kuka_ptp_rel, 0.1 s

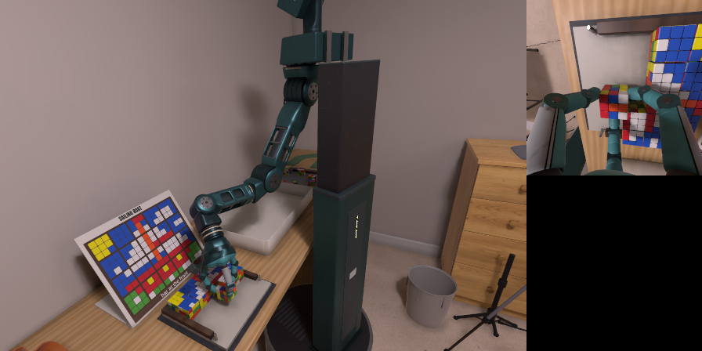R joints -92 31 66 47 -84 104, -42 489 858, -15 3 -99, 97 -21 -16, 44, tips 0 -31 151, 27 15 152, -25 14 152. Torso joints 723. Base. Camera -584 768 1443, 71 -60 -38, -66 -75 -7

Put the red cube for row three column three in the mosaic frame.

PTP_REL {A1 0.09, A2 -0.13, A3 -1.10, A4 0.15, A5 0.76, A6 -0.98}
GRIP(28.7)
